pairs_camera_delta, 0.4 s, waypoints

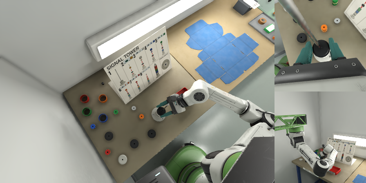R 134 108 761, -69 45 57, -33 -89 31, 48. Base. Camera 860, 2 -33 -94

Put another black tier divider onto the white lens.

position x=+0 y=+1 z=+2 grip=+16
